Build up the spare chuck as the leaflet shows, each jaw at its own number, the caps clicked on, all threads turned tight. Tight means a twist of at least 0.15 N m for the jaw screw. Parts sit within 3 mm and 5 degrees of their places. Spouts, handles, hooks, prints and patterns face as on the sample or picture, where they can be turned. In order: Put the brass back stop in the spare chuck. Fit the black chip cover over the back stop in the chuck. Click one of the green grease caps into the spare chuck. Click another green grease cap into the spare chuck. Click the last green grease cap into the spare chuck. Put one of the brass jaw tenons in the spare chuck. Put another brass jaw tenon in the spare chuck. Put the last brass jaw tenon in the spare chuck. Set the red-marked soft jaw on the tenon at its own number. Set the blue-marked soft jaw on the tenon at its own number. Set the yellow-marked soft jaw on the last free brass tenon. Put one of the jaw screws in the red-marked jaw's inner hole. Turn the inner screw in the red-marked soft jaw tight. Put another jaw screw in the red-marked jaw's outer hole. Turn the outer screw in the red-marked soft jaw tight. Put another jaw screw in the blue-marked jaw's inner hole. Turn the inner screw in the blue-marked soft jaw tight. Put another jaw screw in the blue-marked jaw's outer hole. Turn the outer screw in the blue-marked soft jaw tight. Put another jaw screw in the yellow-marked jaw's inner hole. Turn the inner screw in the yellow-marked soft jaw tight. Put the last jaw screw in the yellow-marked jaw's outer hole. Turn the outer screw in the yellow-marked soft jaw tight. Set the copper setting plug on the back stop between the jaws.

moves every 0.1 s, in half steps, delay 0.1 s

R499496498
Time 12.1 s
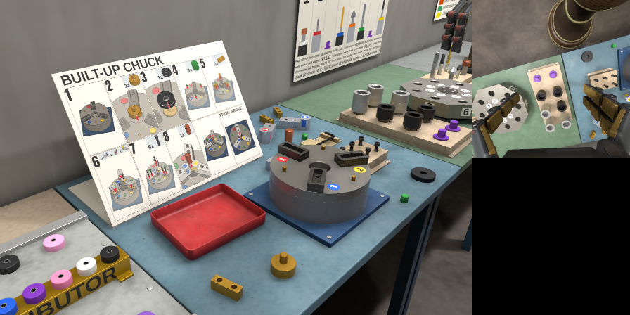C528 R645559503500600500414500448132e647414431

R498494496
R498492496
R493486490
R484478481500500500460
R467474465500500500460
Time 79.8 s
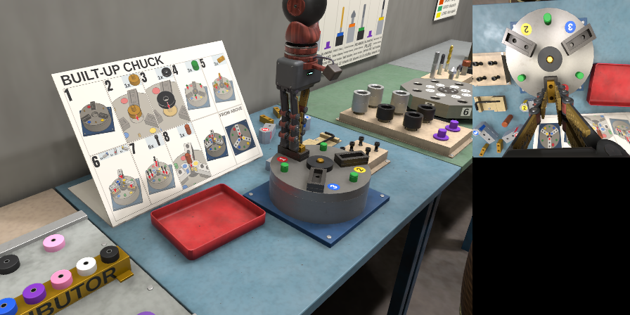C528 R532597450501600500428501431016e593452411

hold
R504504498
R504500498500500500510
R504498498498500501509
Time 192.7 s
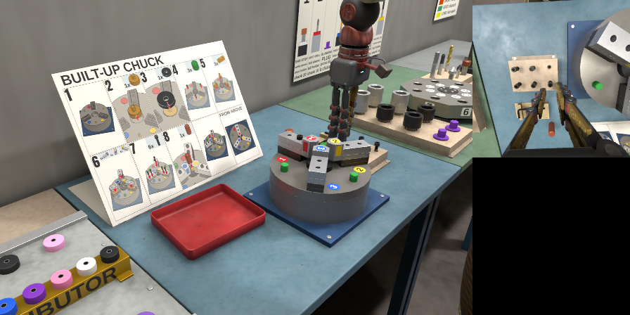C528 R566604476500600500428500431024e608453425

R502506499
R502500499
hold
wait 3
R504502498
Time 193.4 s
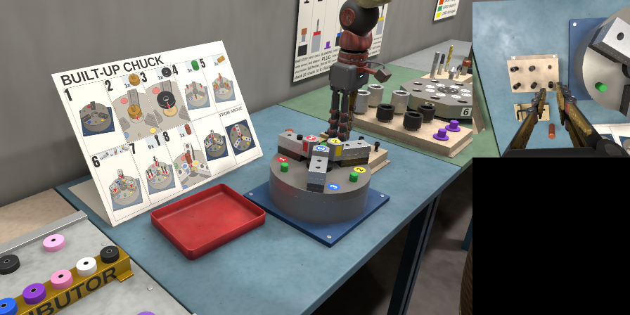C528 R566606477500600500428500431024e607454426

R504508498
R504518500
R504526500
R504524498
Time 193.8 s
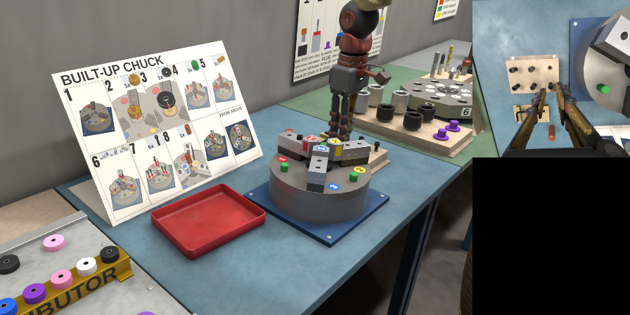C528 R566608476500600500428500431024e607455427

R504514498
hold
hold
hold
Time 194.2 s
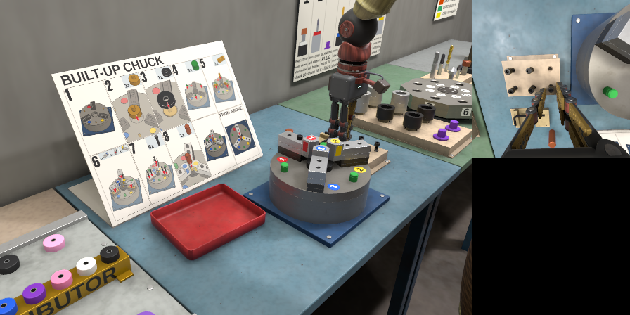C528 R566612476500600500428500431024e605457428

R502498499500500500476
hold
hold
hold
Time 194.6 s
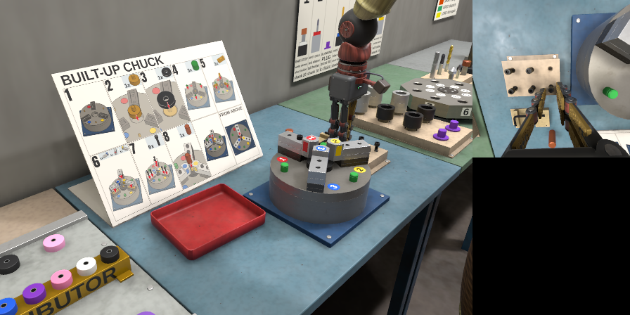C528 R566612476500600500428500431024e605458429

hold
hold
hold
hold
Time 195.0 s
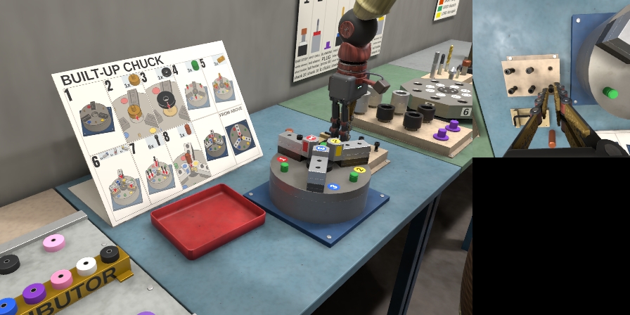C528 R566612476500600500428500431012e605457429

hold
hold
R502492499
R502488499
R502476499
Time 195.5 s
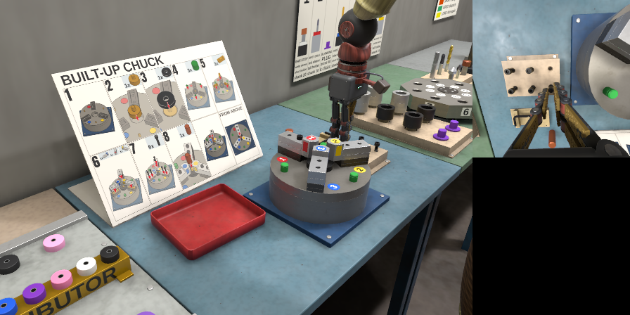C528 R566612476500600500428500431012e605457428

R502462499
R493440495500498500500
R482426486498494501500
R458418473498486501500
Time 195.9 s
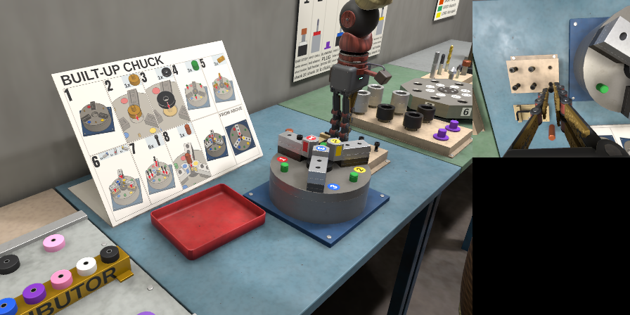C528 R566605476500600500428500430012e608453425

R437414462500478500500
R419416452499472498500
R412418447500468500500
R409428444498466501500
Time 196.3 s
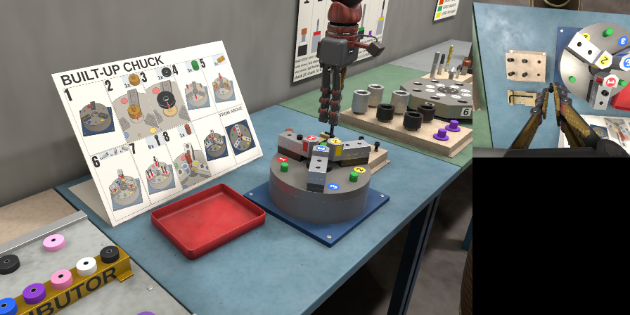C528 R554588469500600501438501421012e608446415

R410436446498468501500
R416458450498474501500
R427476455498480501500
R451502468498488501500
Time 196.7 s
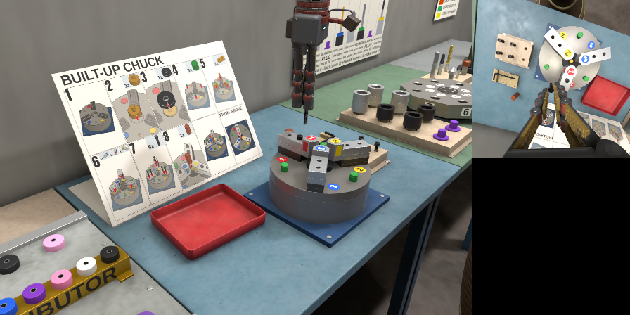C528 R536576458501600501456501410012e604444408

R474514484499494503500
R493518495
R501510497
hold
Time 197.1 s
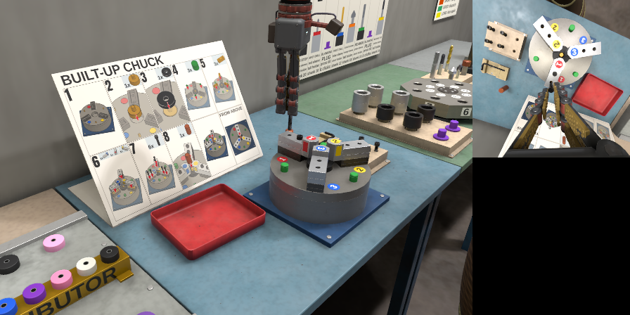C528 R528578454500600500462500408012e599446408

hold
hold
hold
hold
hold
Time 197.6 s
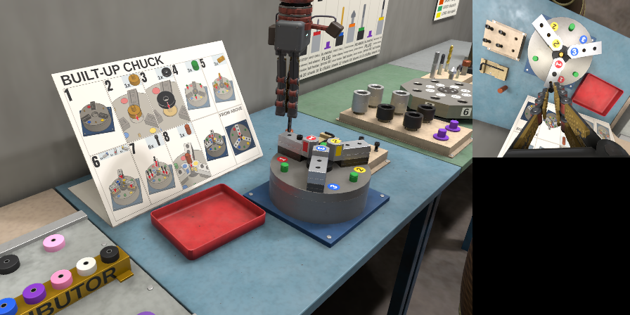C528 R528579453500600500462500408012e599446408

hold
R503496501
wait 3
R504500500
R504502500498498501500
R504506500496498502500
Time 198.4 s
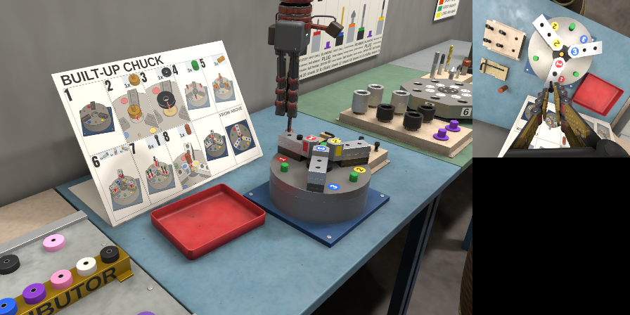C528 R528579454500600500462500408012e599446408

R504508500
R504510498
R504508498
R502508499
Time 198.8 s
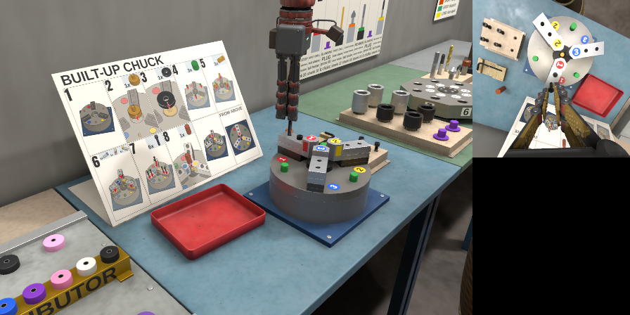C528 R529581454499600498462498407012e598447409

R502508499
R504510498
R504508498
R504508498
